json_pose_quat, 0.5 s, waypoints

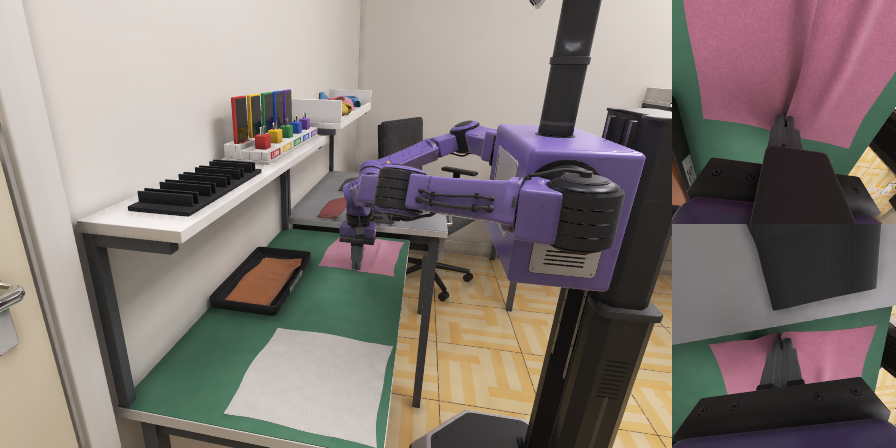R 442 -391 733, 0 0 -100, -100 2 0, 2. L 448 -179 733, 0 0 -100, -100 2 0, 2. Base. Camera 310 873 1254, 18 -92 -35, -98 -19 2
{"right": {"position": [0.442, -0.391, 0.733], "rotation": [0.002, -0.701, 0.713, -0.001], "gripper": 0.002}, "left": {"position": [0.448, -0.179, 0.733], "rotation": [0.000, 0.701, -0.713, 0.003], "gripper": 0.002}, "base": [0.000, 0.000, 0.000]}

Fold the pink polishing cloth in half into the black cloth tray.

{"right": {"position": [0.441, -0.391, 0.750], "rotation": [0.001, -0.701, 0.713, 0.001], "gripper": 0.000}, "left": {"position": [0.448, -0.179, 0.750], "rotation": [0.000, 0.701, -0.713, 0.002], "gripper": 0.000}}
